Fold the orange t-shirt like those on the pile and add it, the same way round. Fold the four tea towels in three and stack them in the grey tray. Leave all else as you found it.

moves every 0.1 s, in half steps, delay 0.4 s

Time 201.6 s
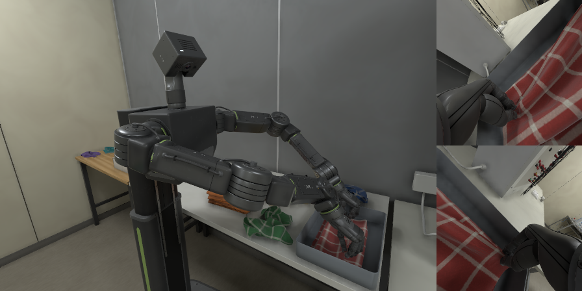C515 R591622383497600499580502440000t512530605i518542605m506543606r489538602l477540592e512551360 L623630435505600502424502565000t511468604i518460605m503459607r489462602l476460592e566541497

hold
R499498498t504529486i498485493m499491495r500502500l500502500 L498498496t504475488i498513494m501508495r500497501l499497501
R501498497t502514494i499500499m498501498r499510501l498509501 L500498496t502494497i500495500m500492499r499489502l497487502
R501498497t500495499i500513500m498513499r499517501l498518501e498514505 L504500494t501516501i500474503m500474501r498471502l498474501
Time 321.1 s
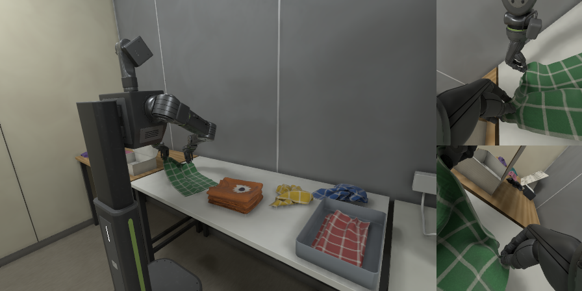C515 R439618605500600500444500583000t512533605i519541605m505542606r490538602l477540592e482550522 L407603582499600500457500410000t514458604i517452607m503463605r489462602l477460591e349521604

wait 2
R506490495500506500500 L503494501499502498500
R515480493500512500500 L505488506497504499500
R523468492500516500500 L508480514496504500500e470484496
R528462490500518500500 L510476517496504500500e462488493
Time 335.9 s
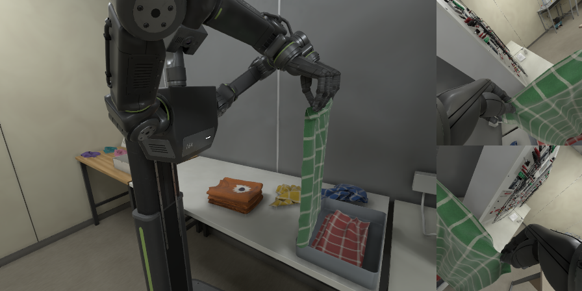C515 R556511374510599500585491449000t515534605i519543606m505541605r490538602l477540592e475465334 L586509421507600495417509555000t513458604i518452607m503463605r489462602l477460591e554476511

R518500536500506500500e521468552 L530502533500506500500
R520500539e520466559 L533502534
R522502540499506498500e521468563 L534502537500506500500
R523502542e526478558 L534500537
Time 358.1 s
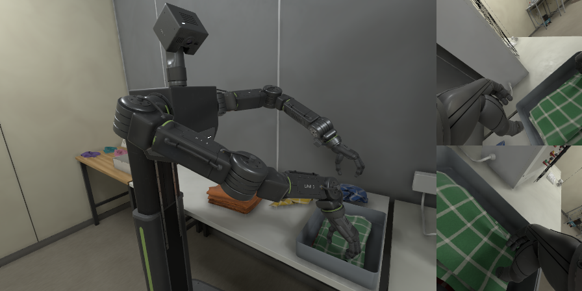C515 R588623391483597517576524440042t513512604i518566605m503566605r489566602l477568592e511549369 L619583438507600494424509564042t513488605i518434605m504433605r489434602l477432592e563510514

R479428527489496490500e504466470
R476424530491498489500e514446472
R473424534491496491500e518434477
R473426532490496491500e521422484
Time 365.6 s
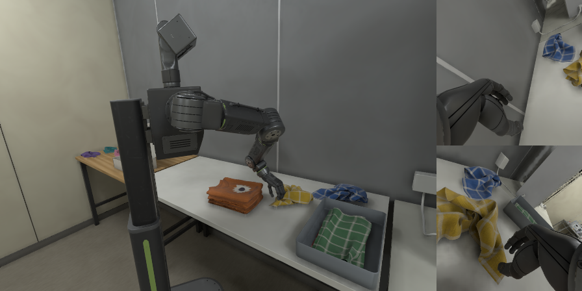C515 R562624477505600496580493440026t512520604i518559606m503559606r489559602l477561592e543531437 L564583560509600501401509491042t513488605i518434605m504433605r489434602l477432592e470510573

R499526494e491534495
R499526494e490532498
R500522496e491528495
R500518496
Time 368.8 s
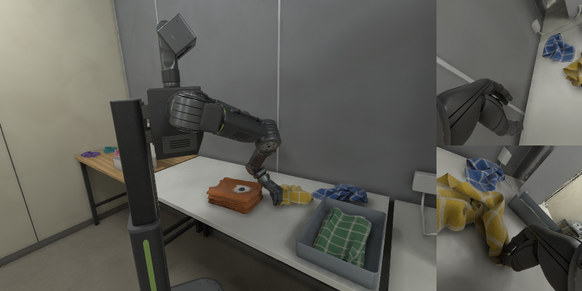C515 R562633476505600496580493440000t513532605i519542605m502539605r489539602l477540592e540541436 L564583560509600501401509491042t513488605i518434605m504433605r489434602l477432592e470510573

R490504502
hold
R492504501
hold
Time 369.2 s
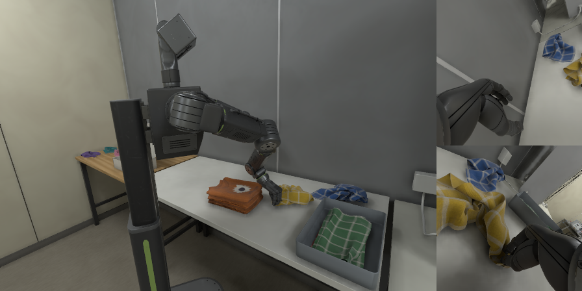C515 R561633477505600496580493440000t513532605i518542605m502539605r489539602l477540592e540541436 L564583560509600501401509491042t513488605i518434605m504433605r489434602l477432592e470510573

hold
hold
hold
R497496499500498500500e500492504 L498498496497500499500t500498500r500502500l500502500
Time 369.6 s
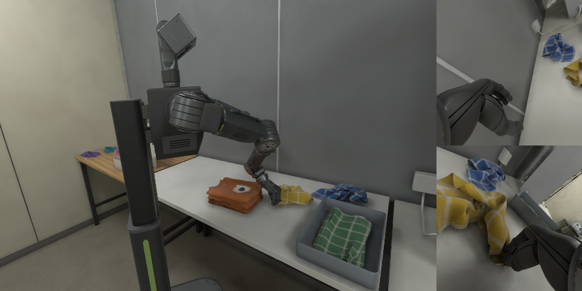C515 R560633477505600496580493440000t513532605i518542605m502539605r489539602l477540592e539541437 L564583560509600501401509491042t513488605i518434605m504433605r489434602l477432592e470510573

R499488498500496500500e504484505 L498496496494500501500t500490498i500504500m500503499
R500476500502492499500e510474502 L498494496491500500500t500498500i500502501m500502500r500502500l500500499
R502466499502492499500e514466498 L497492497491500500500t500493499i500503500m500502500l500501500
R501458497500492500500e516462497 L497492497491500500500t500503500i500501500l500501500
R503454497500492500500e516460497 L497492497491500500500t500502500
R503452497500492500500e516456497 L497492497489500500500e496508502
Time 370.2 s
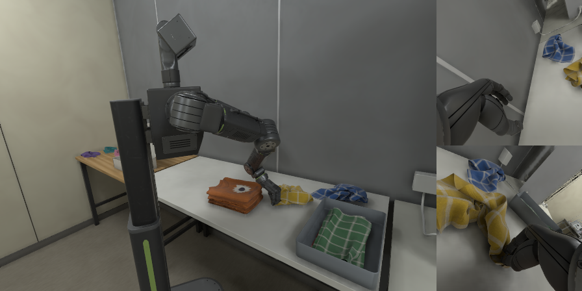C515 R560632477505600496580493441000t513532605i518542606m502538605r489539602l477540592e540539437 L564583560509600499401509491035t513483604i518435605m504435605r489435602l477433592e470509573

R504448498500492500500e514454498 L496492495489500500500e492512501
R504446500500492500500e514452496 L494492496490500502500
R504444500500490500500e514452492 L494490496489500500500
R506444499499488498500e512452492 L494488496485498500500
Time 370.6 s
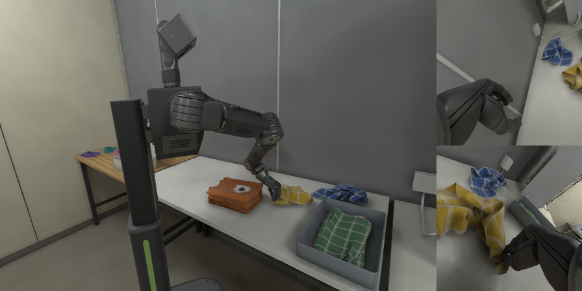C515 R561625478506600496583493445000t513533604i518543606m502538605r489539602l477540592e543532436 L563582560509599493401508491035t513484604i518437605m504436605r489436602l477434592e469509574

R506442499499486498500e512454492 L495488494479496498500
R509438500499484498500e512452488 L493486494475496498500
R512434503499484498500e510448489 L492484492472496497500
R515430504499482498500t504529485 L490480493471496498500
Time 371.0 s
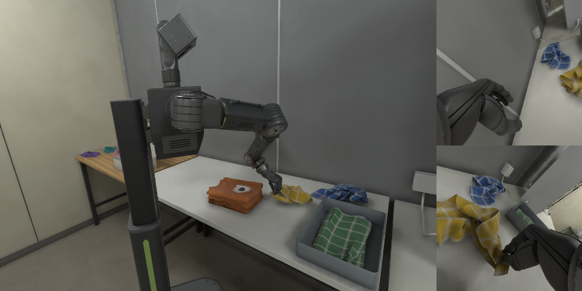C515 R562617478506600497586493449000t513534604i518543606m502538605r489539602l477540592e545524435 L563580560508599487401507490035t513484604i518437605m504436605r489436602l477434592e467510574

R516428506499482498500 L490480491471496498500
R518426505499482498500 L490478491471494498500
R518422507499482498500 L491478489471494498500
R520420506499484498500e502438484 L488478488471494498500
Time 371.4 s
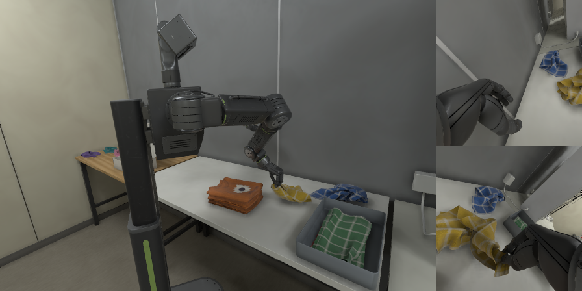C515 R564607478507600497590492457000t513534604i518543606m502538605r489539602l477540592e547515433 L562578559510596474401507487035t513484604i518437605m504436605r489436602l477434592e465512575

R520418506499484498500e498432486 L487476486471496498500
R520416506499484498500e495432485 L487476486472496495500
R520416506499482498500e496438480 L485476487472496495500
R520416506499482498500e496442476 L487476486471494498500
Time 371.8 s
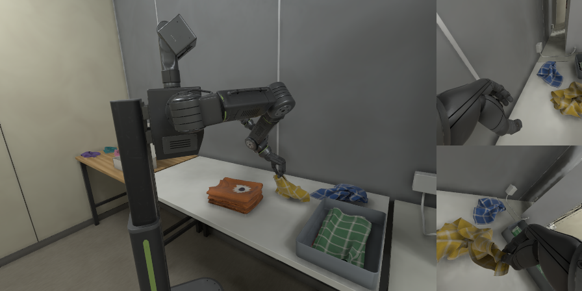C515 R566597480508600497593491465000t513534604i518544606m502538605r489539602l477540592e548509430 L561576557512591461402505484035t513484604i518437605m504436605r489436602l477434592e462513575

R518416507499482498500 L486476484471496498500
R517416503501482497500 L487478486471496498500
R515416504501482497500 L487478486471496498500
R512416501501482497500 L487480486471494498500
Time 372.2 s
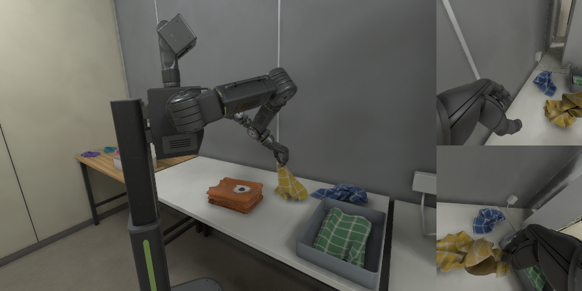C515 R570584481510599497596490474000t513534604i518544606m502538605r489539602l477540592e548498427 L560572555515584447402505480035t513484604i518437605m504436605r489436602l477434592e458515576

R510418502499484498500e489452474 L486480484471494498500
R508418499499486498500 L486482484473494494500
R506418499499486498500 L486482484475494494500
R504416498499488498500 L486484482477492493500
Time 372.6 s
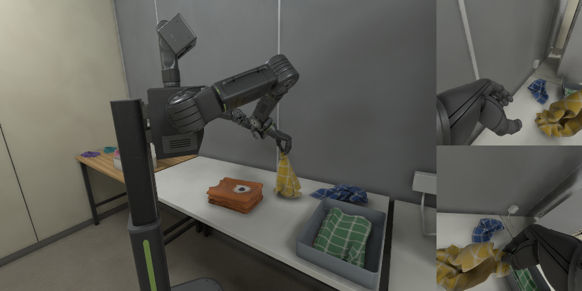C515 R573571483511599498598489484000t513534604i518543606m502538605r489539602l477540592e547489422 L558568553517574435403502477035t513484604i518437605m504436605r489436602l477434592e455517576

R504414498501488497500 L485484481479492492500
R503410497501488497500e483458472 L487484480479492492500
R505408496501488497500e479454472 L484482479479492492500
R503408497499488498500e472450477 L486482478479492492500
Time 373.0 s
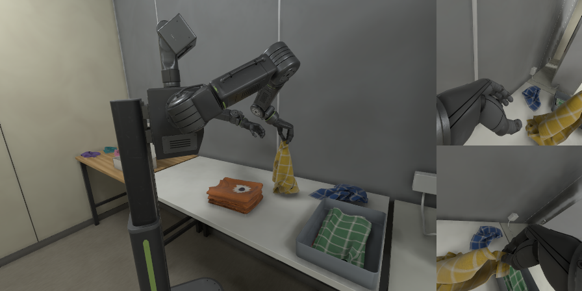C515 R575557483512599499599488492000t513534604i518543606m502538605r489539602l477540592e546481418 L556565551521562425404501474035t513484604i518437605m504436605r489436602l477434592e452519577

R503406497499490498500e472454477 L485484476479492492500
R502406499499490498500e475460478 L485484476478492490500
R503406497501488497500e471456480 L485484476479492492500
R503406497501488497500e466452482 L487484475479492492500
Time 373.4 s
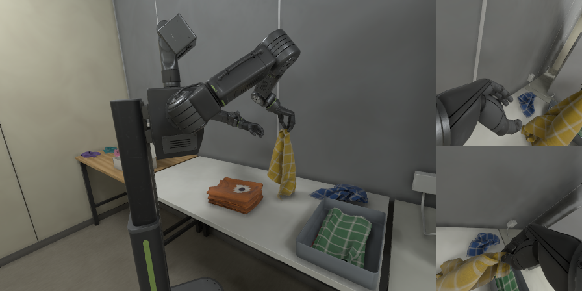C515 R576544483513599500599487499000t513534604i518543606m502538605r489539602l477540592e543474412 L554562548527552419405502469035t513484604i518437605m504436605r489436602l477434592e448520577

R503408497501488497500e468458482 L485484476479492492500
R501410497502488499500e469464485 L485486476479492492500
R501414497500488500500e465462489 L486488478478492490500
R501418497499488498500e467466490 L487488480478492490500
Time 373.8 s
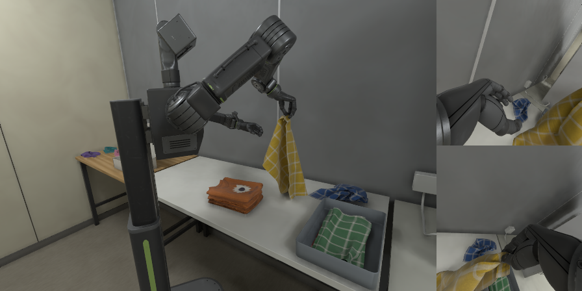C515 R576529483514599501599486505000t513534604i518543606m502538605r489539602l477540592e539467409 L552560544533540415406502465035t513484604i518437605m504436605r489436602l477434592e444523576

R501420497501490497500e475474489 L487488480478492490500
R501426497501490497500e484484488 L487488482479492492500
R500432496501488497500 L487490482479492492500
R500438496501488497500 L490492483479490492500
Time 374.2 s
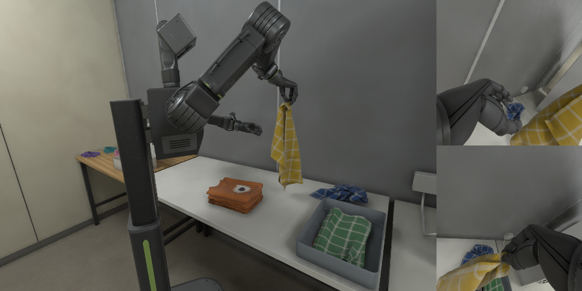C515 R577513483515599502598485512000t513534604i518543606m502539605r489539602l477540592e532458405 L550557540539527412408502460035t513484604i518437605m504436605r489436602l477434592e439531574

R500444496501488497500 L489492485478490490500
R500452496501488497500 L492494486478492490500
R500462496499490498500 L491494491479492492500
R498474496 L494496492
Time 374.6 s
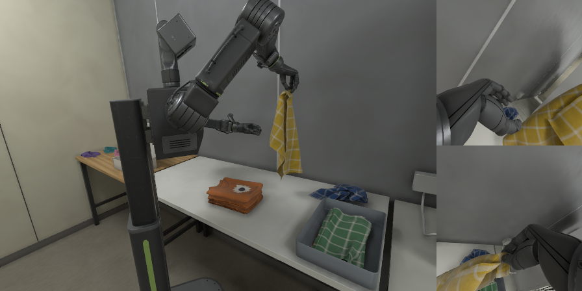C515 R577502484516599503597484517000t513534604i518543606m502539605r489539602l477540592e530456403 L549555538543517411410502456035t513484604i518437605m504436605r489436602l477434592e436537572

R498486496500496500500 L496498495492496497500
hold
hold
L498498496
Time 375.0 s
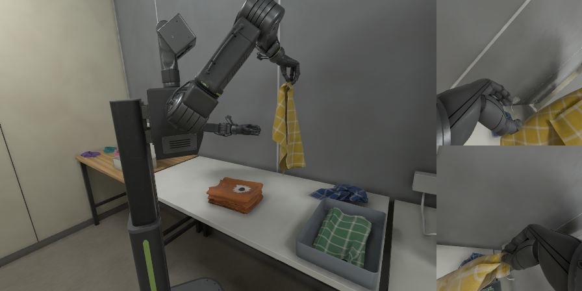C515 R578494483517598504595483524000t513534604i518543606m502539605r489539602l477540592e529455401 L548553536549502413413500451035t513484604i518437605m504436605r489436602l477434592e432547568

hold
hold
hold
R498500496
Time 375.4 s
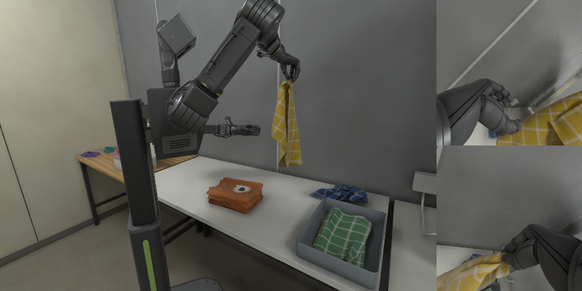C515 R578493483517599504595483525000t513535604i518543606m502539605r489539602l477540592e529455401 L548554536550500413413500450035t513484604i518437605m504436605r489436602l477434592e432548567

hold
hold
hold
hold
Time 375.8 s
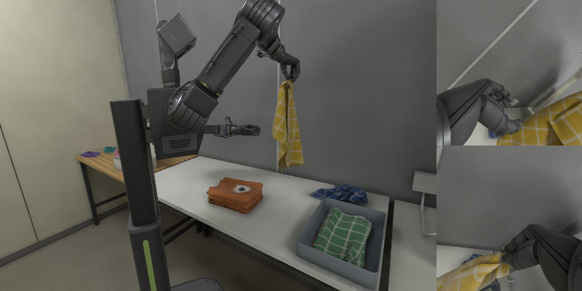C515 R578493483517598504595483525000t513535604i518543606m502539605r489539602l477540592e529455401 L548553535550500413413500450035t513484604i518437605m504436605r489436602l477434592e432548567

hold
hold
hold
hold
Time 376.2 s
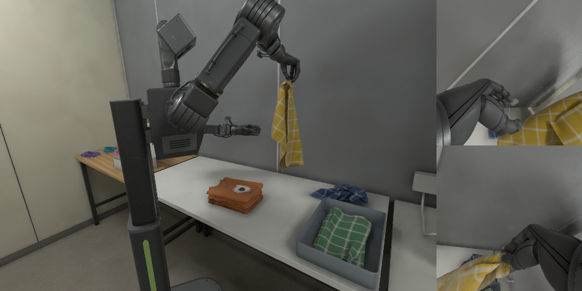C515 R578493483517598504595483525000t513535604i518543606m502539605r489539602l477540592e529455401 L548553535550500413413500450035t513484604i518437605m504436605r489436602l477434592e432548567

hold
hold
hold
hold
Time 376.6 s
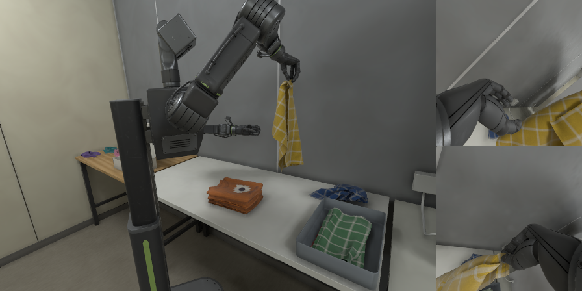C515 R578493483517598504595483525000t513535604i518543606m502539605r489539602l477540592e529455401 L548553535550500413413500450035t513484604i518437605m504436605r489436602l477434592e432548567

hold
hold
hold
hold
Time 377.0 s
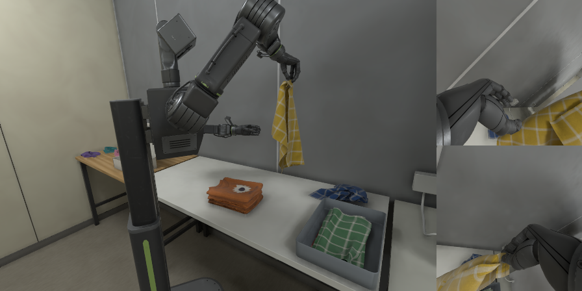C515 R578493483517598504595483525000t513535604i518543606m502539605r489539602l477540592e529455401 L548553535550500413413500450035t513484604i518437605m504436605r489436602l477434592e432548567

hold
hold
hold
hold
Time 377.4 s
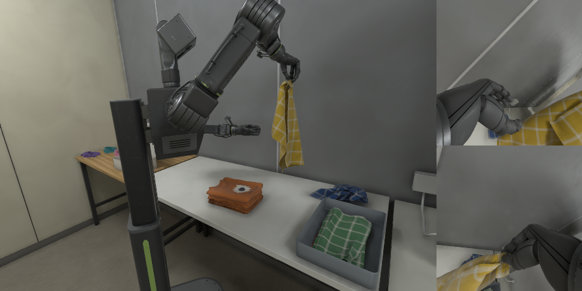C515 R578493483517598504595483525000t513535604i518543606m502539605r489539602l477540592e529455401 L548553535550500413413500450035t513484604i518437605m504436605r489436602l477434592e432548567

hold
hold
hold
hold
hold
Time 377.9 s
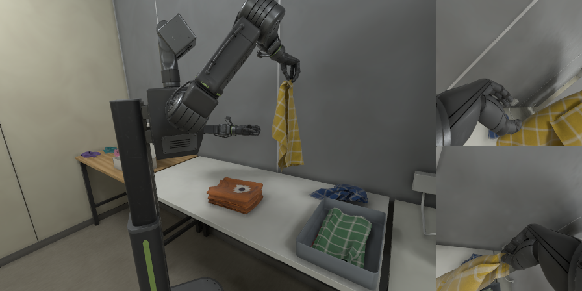C515 R578493483517598504595483525000t513535604i518543606m502539605r489539602l477540592e529455401 L548553535550500413413500450035t513484604i518437605m504436605r489436602l477434592e432548567

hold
L507496490499508498500
L516492482499514498500e531506501
L525488472499520498500e545508502
L532484464498522501500e555512500
L538482457498524501500e563516498
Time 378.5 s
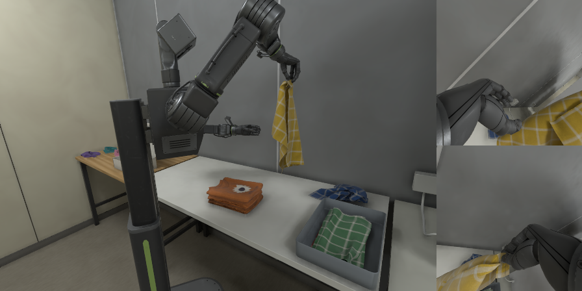C515 R578493483517598504595483525000t513535604i518543606m502539605r489539602l477540592e529455401 L548553535550500413413500450035t513484604i518437605m504436605r489436602l477434592e432548567

L543480454498524501500e567518494
L545480449500522500500e572520490
L545480449500522500500e574522485
L544480447499522498500e575524482
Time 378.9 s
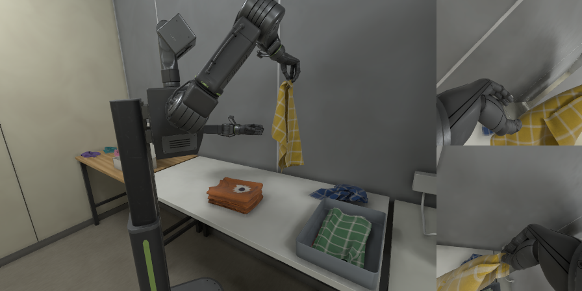C515 R578493483517598504595483525000t513535604i518543606m502539605r489539602l477540592e529455401 L552552531540499408408500460035t513484604i518437605m504436605r489436602l477434592e438549567

L544480447499522498500e576520479
L541482449497522499500
L538484452498522501500
L532486453500520500500
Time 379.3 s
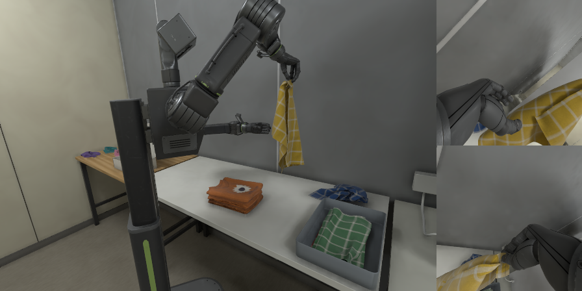C515 R578493483517598504595483525000t513535604i518543606m502539605r489539602l477540592e529455401 L559549524528498404404500472035t513484604i518437605m504436605r489436602l477434592e449553566

L527488453500516500500
L524486450500514500500
L521488449500512500500
L517490451500512500500
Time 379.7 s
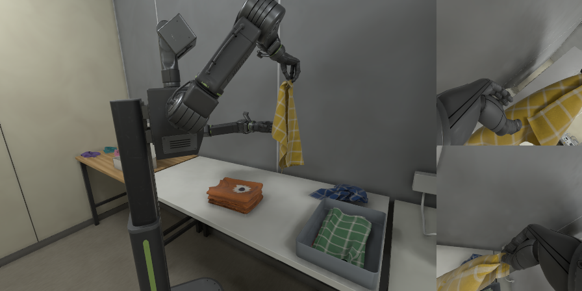C515 R578493483517598504595483525000t513535604i518543606m502539605r489539602l477540592e529455401 L565546516515496401401500485035t513484604i518437605m504436605r489436602l477434592e460555563

L514490452502512499500
L513492459502512499500
L509492465502512499500
L505494478500508500500
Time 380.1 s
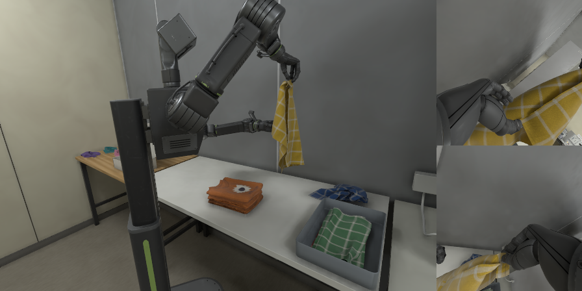C515 R578493483517598504595483525000t513535604i518543606m502539605r489539602l477540592e529455401 L570544507506496400400500494035t513484604i518437605m504436605r489436602l477434592e470556559

L501496487
hold
hold
hold
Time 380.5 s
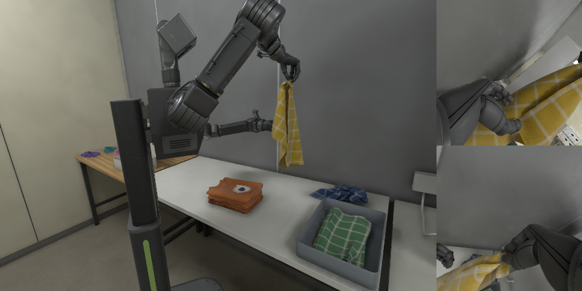C515 R578493483517598504595483525000t513535604i518543606m502539605r489539602l477540592e529455401 L572543502500497400400500500035t513484604i518437605m504436605r489436602l477434592e475556557

hold
L496500491
L495500483
L489500476
L489500474
L484500474
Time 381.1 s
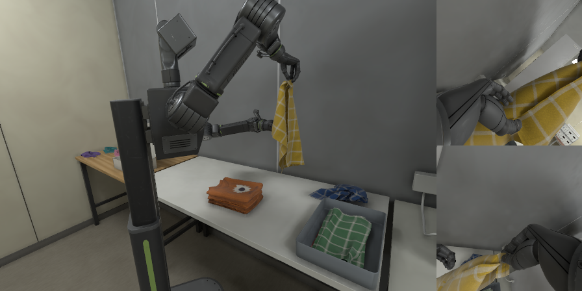C515 R578493483517598504595483525000t513535604i518543606m502539605r489539602l477540592e529455401 L572543501499496400400500501035t513484604i518437605m504436605r489436602l477434592e475556557

L482500475
L480498474e494498505
L480498474e494496507
L480496476
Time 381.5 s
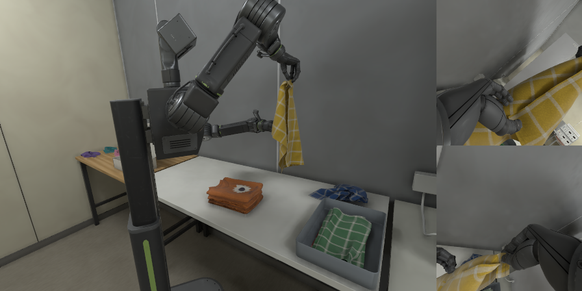C515 R578493483517599504595483525000t513535604i518543606m502539605r489539602l477540592e529455401 L570544498499496400400500501035t513484604i518437605m504436605r489436602l477434592e475557557

L481498478
R498498496 L484498479
L486498484
L491498489
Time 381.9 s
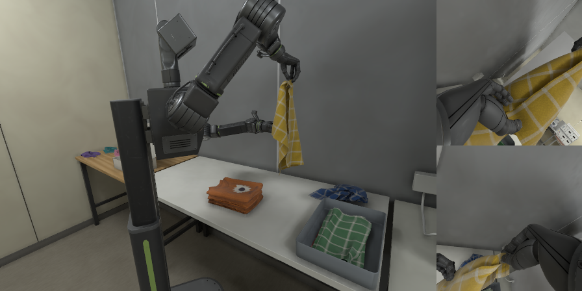C515 R578493483517599504595483525000t513535604i518543606m502539605r489539602l477540592e529455401 L568544494500496400400500500035t513484604i518437605m504436605r489436602l477434592e473556558

hold
hold
hold
hold
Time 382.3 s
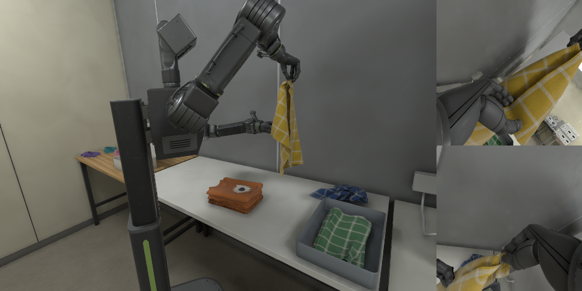C515 R578493483517598504595483525000t513535604i518543606m502539605r489539602l477540592e529455401 L565543492499496400400500501035t513484604i518437605m504436605r489436602l477434592e472556559

hold
hold
hold
hold
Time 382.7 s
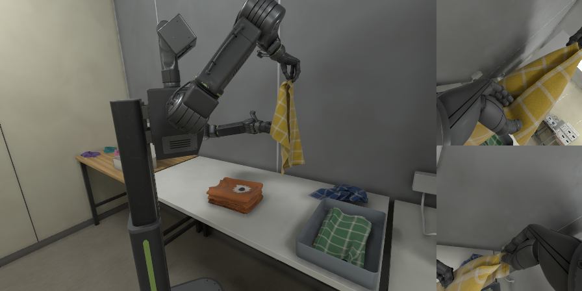C515 R578493483517599504595483525000t513535604i518543606m502539605r489539602l477540592e529455401 L565543491499496400400500501035t513484604i518437605m504436605r489436602l477434592e472556558

hold
hold
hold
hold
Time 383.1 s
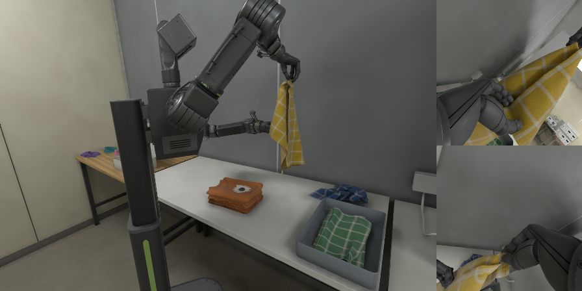C515 R578493483517598504595483525000t513535604i518543606m502539605r489539602l477540592e529455401 L565543491499496400400500501035t513484604i518437605m504436605r489436602l477434592e472556558

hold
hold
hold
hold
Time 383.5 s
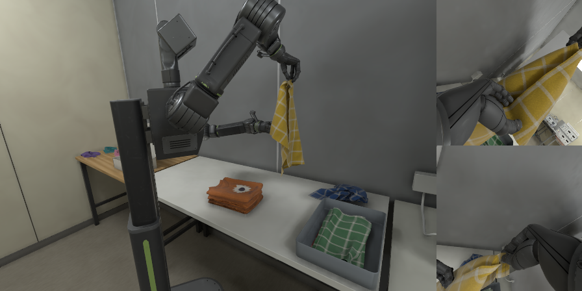C515 R578493483517598504595483525000t513535604i518543606m502539605r489539602l477540592e529455401 L565543491499496400400500501035t513484604i518437605m504436605r489436602l477434592e472556558

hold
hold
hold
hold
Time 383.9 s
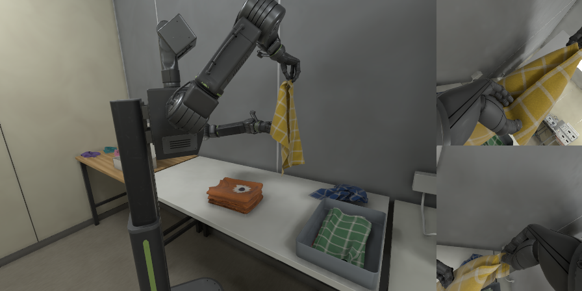C515 R578493483517598504595483525000t513535604i518543606m502539605r489539602l477540592e529455401 L565543491499496400400500501035t513484604i518437605m504436605r489436602l477434592e472556558

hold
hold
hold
L501500493
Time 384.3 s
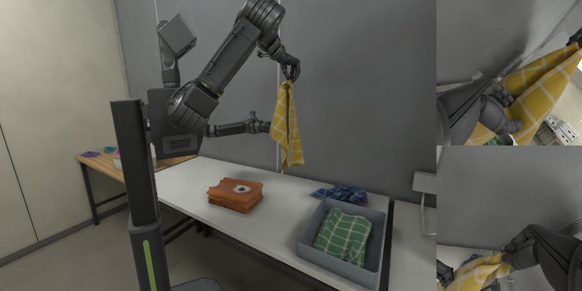C515 R578493483517598504595483525000t513535604i518543606m502539605r489539602l477540592e529455401 L565543491499496400400500501035t513484604i518437605m504436605r489436602l477434592e472556558

L505502491
L506504489
L504504489
L500502489
L494500487
L489500485
L484500483
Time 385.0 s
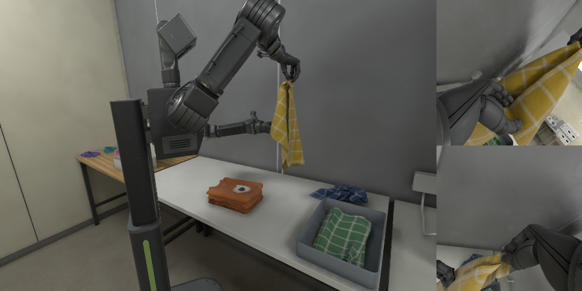C515 R578493483517598504595483525000t513535604i518543606m502539605r489539602l477540592e529455401 L566544491499496400400500501035t513484604i518437605m504436605r489436602l477434592e473557558

L484500483
L485498487
L491498489
hold
